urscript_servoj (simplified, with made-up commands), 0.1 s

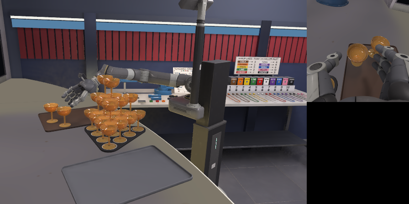R joints -21 88 101 87 78 -64 -35, 372 774 147, 18 80 -57, 98 -22 0, 96, tips 0 -60 176, 30 59 178, 0 59 179, -30 58 178. Torso joints 776. Base. Camera -957 1402 575, 68 -67 -29, -69 -72 3
servoj([-0.3664, 1.5390, 1.7579, 1.5194, 1.3527, -1.1129, -0.6043])
rq_move(95)
set_thumb([0.000, -0.060, 0.176])
set_index([0.030, 0.059, 0.178])
set_middle([0.000, 0.059, 0.179])
set_ring([-0.030, 0.058, 0.178])
set_torso([0.776])
set_base([0.000, 0.000, 0.0000])

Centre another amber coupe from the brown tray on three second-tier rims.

servoj([-0.4094, 1.5881, 1.7461, 1.4552, 1.2907, -1.0683, -0.6348])
rq_move(94)
set_thumb([0.000, -0.061, 0.176])
set_middle([0.000, 0.058, 0.179])
set_base([0.000, 0.000, 0.0003])
